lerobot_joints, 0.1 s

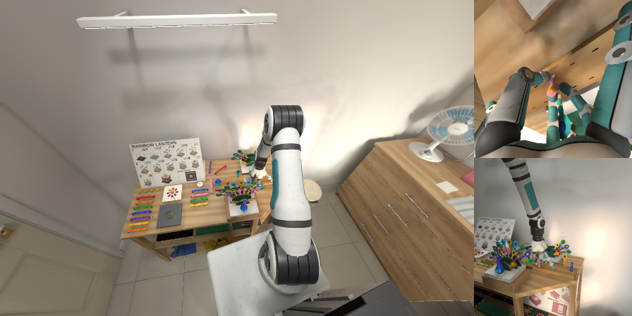R joints 18 50 106 6 22 -14, 549 -150 56, 6 2 -100, 99 -16 5, 22, tips 0 -19 146, 113 -36 129, 12 15 146, -11 15 147, -112 -36 130. Torso joints 773. Base. Camera 18 160 938, 63 -22 -74, -32 -95 0
{"j1.pos": 18.2, "j2.pos": 49.7, "j3.pos": 105.7, "j4.pos": 6.0, "j5.pos": 21.9, "j6.pos": -14.4, "grip.pos": 14, "thumb_x.pos": 0.0, "thumb_y.pos": -18.6, "thumb_z.pos": 146.4, "index_x.pos": 112.9, "index_y.pos": -36.3, "index_z.pos": 128.9, "middle_x.pos": 11.6, "middle_y.pos": 15.4, "middle_z.pos": 146.4, "ring_x.pos": -11.2, "ring_y.pos": 15.5, "ring_z.pos": 146.8, "little_x.pos": -111.9, "little_y.pos": -36.2, "little_z.pos": 130.1, "t1.pos": 773.3, "forward.pos": 0.0, "left.pos": 0.0, "turn_left.pos": 0.0}

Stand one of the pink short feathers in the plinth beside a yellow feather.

{"j1.pos": 18.2, "j2.pos": 49.7, "j3.pos": 105.6, "j4.pos": 5.9, "j5.pos": 22.0, "j6.pos": -14.3, "grip.pos": 8, "thumb_x.pos": 0.0, "thumb_y.pos": -13.6, "thumb_z.pos": 146.4, "index_x.pos": 112.6, "index_y.pos": -36.3, "index_z.pos": 129.2, "middle_x.pos": 8.6, "middle_y.pos": 11.4, "middle_z.pos": 146.4, "ring_x.pos": -8.2, "ring_y.pos": 11.4, "ring_z.pos": 146.8, "little_x.pos": -112.9, "little_y.pos": -36.2, "little_z.pos": 129.1, "t1.pos": 773.3, "forward.pos": 0.0, "left.pos": 0.0, "turn_left.pos": 0.0}
